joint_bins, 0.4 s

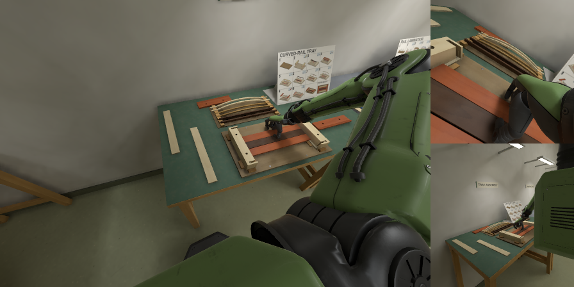R joints -58 118 83 9 126, 483 -504 22, -9 10 -99, 99 -9 -10, 30, tips 16 16 107, 16 78 107, 6 44 72, -10 39 64. Torso joints 700. Base. Head -23 52. Camera 120 -30 589, 57 -24 -78, -39 -92 0

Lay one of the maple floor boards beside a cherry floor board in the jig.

127 128 129 127 128 79 128 128 128 128 128 128 128 128 130 128 129 129 161 128 128 128 128 128
